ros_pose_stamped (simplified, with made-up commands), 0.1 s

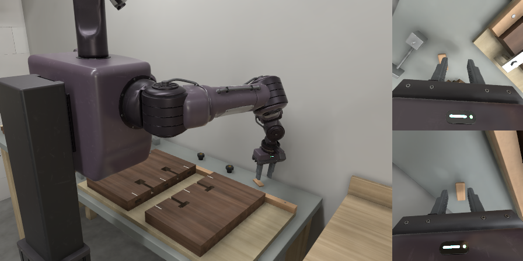R 642 -213 32, 8 11 -99, -86 52 -1, 40. L 556 370 60, -1 0 -100, -80 -60 1, 40. Base. Camera -385 -675 630, 73 58 -35, 63 -78 3
right_pose: {position: {x: 0.6417, y: -0.2129, z: 0.0323}, orientation: {x: -0.490, y: 0.869, z: 0.031, w: 0.061}}
right_gripper: {position: 0.0400}
left_pose: {position: {x: 0.5557, y: 0.3699, z: 0.0601}, orientation: {x: 0.895, y: -0.446, z: -0.002, w: 0.003}}
left_gripper: {position: 0.0404}
base: {forward: 0.0000, left: 0.0000, turn_left: 0.000}

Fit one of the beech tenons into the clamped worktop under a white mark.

right_pose: {position: {x: 0.6418, y: -0.2128, z: 0.0322}, orientation: {x: -0.490, y: 0.869, z: 0.032, w: 0.061}}
left_pose: {position: {x: 0.5741, y: 0.3984, z: 0.0349}, orientation: {x: 0.924, y: -0.383, z: -0.001, w: -0.001}}
